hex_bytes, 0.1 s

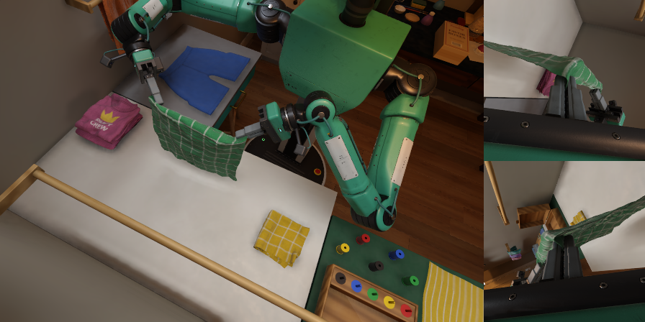R -186 543 490, 40 50 -77, -24 87 44, 2. L 47 544 387, -86 51 -7, -51 -86 -4, 2. Base. Camera 1664, 8 87 49, 100 -9 0

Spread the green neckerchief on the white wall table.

800800800800800800F6E800800800800800800F6F800800800
